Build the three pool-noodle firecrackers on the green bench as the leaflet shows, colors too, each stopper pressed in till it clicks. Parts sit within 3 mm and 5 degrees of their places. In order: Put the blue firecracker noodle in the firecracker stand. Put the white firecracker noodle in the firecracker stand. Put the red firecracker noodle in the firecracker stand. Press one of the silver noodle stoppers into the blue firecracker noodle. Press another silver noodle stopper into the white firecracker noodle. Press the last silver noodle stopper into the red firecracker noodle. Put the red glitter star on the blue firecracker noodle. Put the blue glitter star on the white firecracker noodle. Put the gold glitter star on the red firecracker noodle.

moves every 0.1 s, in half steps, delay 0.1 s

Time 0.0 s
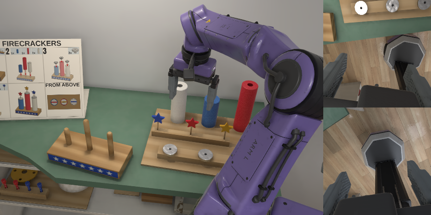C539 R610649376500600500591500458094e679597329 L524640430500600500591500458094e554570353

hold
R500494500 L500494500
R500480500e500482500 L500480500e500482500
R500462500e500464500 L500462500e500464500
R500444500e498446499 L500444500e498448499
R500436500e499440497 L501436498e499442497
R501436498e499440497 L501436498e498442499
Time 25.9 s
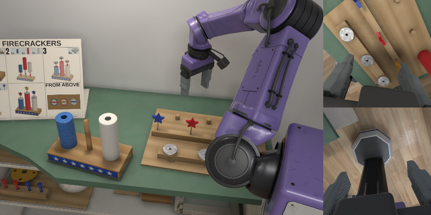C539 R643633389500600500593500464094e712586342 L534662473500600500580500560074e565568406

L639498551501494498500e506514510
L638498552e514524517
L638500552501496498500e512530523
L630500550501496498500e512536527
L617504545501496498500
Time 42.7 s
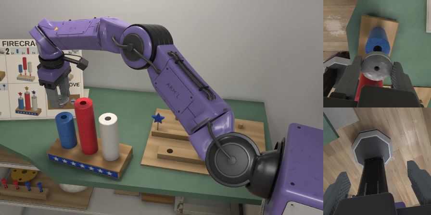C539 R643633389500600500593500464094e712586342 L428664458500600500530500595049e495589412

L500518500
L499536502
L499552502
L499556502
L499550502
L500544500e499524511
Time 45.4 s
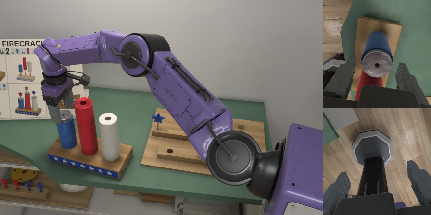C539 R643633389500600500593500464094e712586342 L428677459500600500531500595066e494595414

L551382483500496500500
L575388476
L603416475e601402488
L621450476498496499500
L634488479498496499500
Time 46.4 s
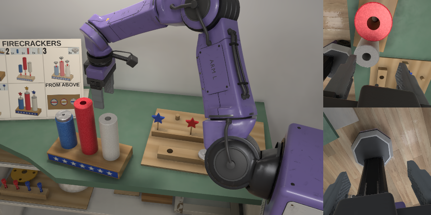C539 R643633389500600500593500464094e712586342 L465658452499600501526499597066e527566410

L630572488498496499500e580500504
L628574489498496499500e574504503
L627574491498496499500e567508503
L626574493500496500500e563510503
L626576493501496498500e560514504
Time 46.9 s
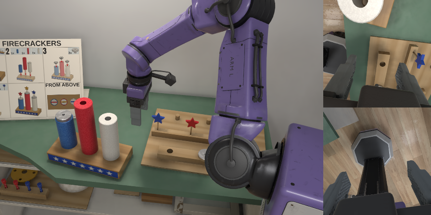C539 R643633389500600500593500464094e712586342 L491673450499600500523500597066e543565410

L626576493501496498500
L625576494
L625576494500496500500
L625576494
L622576495500496500500
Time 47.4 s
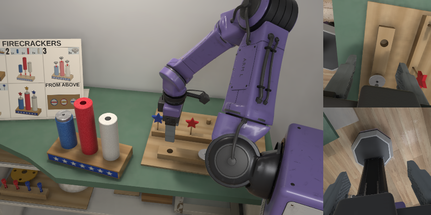C539 R643633389500600500593500464094e712586342 L516688449499600500520500598066e555569411

L617572497
L605566497501496498500
L583554499e536532509
L560542499
L535526499
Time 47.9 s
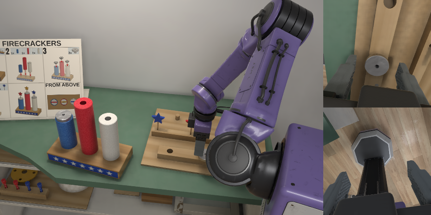C539 R643633389500600500593500464094e712586342 L537701448499600500518500598066e565576413

hold
hold
L500500500
hold
hold
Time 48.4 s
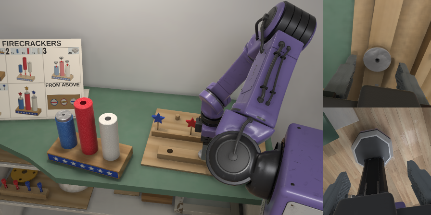C539 R643633389500600500593500464094e712586342 L543706448500600500518500598066e567578414

hold
L500512500
L500526500
L500536500
L500536500
L499524502
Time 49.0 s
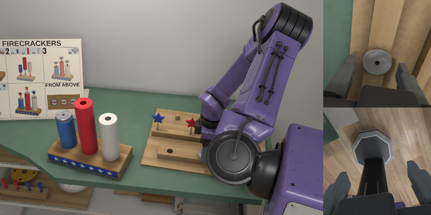C539 R643633389500600500593500464094e712586342 L543709448500600500518500598066e566580416

hold
hold
hold
hold
L500500500500500500460
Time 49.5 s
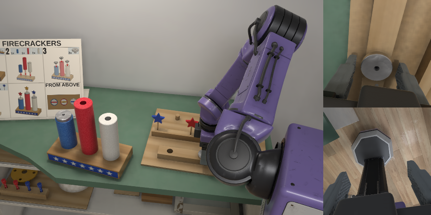C539 R643633389500600500593500464094e712586342 L543712448500600500518500598066e565582417

L500500500500500500460
L500500500500500500460
L500500500500500500490
L500500500500500500490
L500500500500500500490
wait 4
L500480500
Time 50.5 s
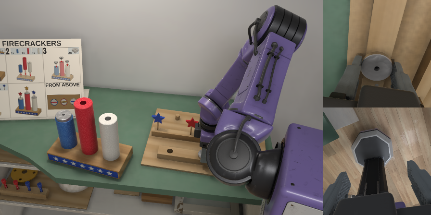C539 R643633389500600500593500464094e712586342 L543712448500600500518500598049e565582418

L500458500
L497444498
L489440499
L467436497498502499500
L441432499e486464476
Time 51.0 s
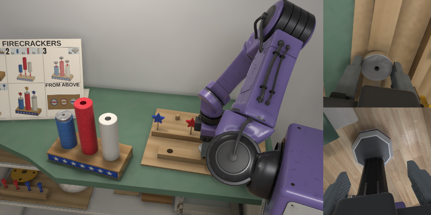C539 R643633389500600500593500464094e712586342 L542704448500600501518499598049e566577413

L413426499498504499500
L396424497500504500500
L387422496499506502500
L383420496499506502500
L381422495499506502500
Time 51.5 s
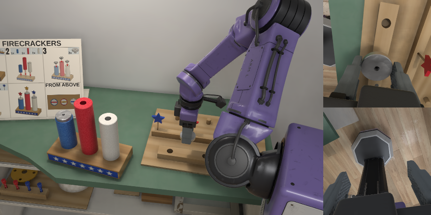C539 R643633389500600500593500464094e712586342 L524688448500600500521500598049e560569409

L378422496499506502500
L377426498499506502500e449480492
L376426497499506502500e447486496
L375426498500506500500e445488496
L376428497500506500500
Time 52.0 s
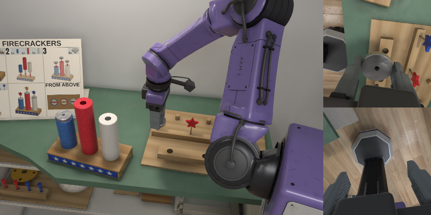C539 R643633389500600500593500464094e712586342 L500673448500600500525500597049e549563406

L376428497500506500500
L375432494499506502500
L380438492
L392446492499504502500
L414460493
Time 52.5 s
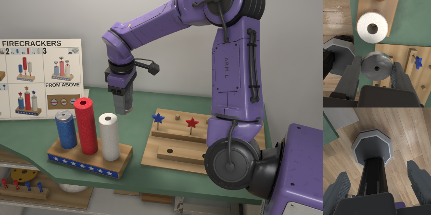C539 R643633389500600500593500464094e712586342 L475659447501600500529500596049e536562406

L438472495
L463484497500502500500
hold
hold
hold
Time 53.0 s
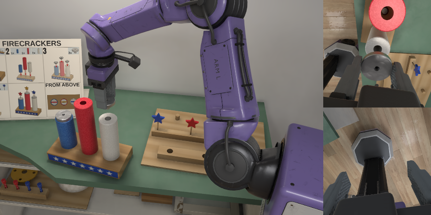C539 R643633389500600500593500464094e712586342 L465654446501600500530500595049e528562405

hold
L500518500
L499538502
L499554502
L499558502
L500552500e494518519
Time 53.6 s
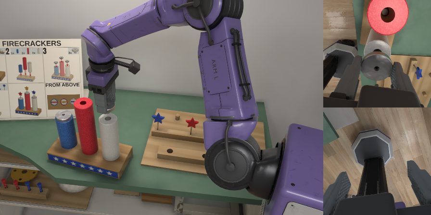C539 R643633389500600500593500464094e712586342 L465660446501600500530500595049e526564407

L500544500
L500536500
L501532498
L501530498
L500528500
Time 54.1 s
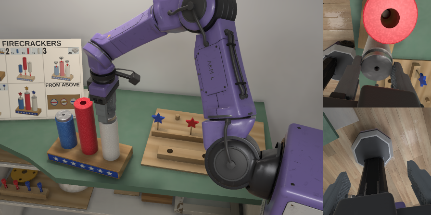C539 R643633389500600500593500464094e712586342 L465668447500600500530500595049e524567410

L500524500
L500524500
L500524500500500500500
hold
hold
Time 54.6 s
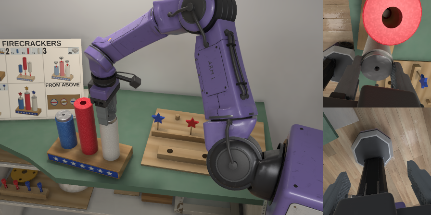C539 R644633388500600500593500464094e712586342 L465670446499600501530499595049e523568411

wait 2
L500510500
L500502500498500499517
hold
L500500500
hold
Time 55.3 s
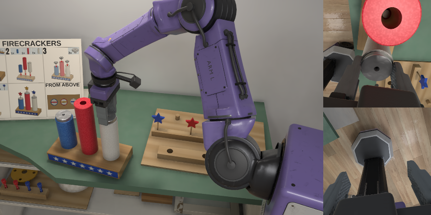C539 R643633389500600500593500464094e712586342 L465670447499600500530500595049e524568411

hold
hold
L500496500
L502486501
L510472499
L537470496
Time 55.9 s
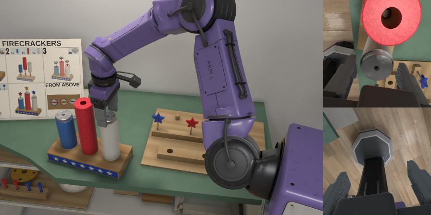C539 R643633389500600500593500464094e712586342 L465670447500600500530500595066e524567410

L570476494500498500500
L603492492498496499500
L626510493
L632532494498494499500e586490491
L633552497e580500497
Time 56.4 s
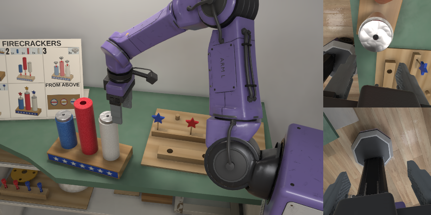C539 R643633389500600500593500464094e712586342 L479666446500600500529500596066e535562407

L631562496500496500500e574506498
L631562496501496498500e569508495
L634558495501494498500e568508493
L636552494
L637550492500494500500
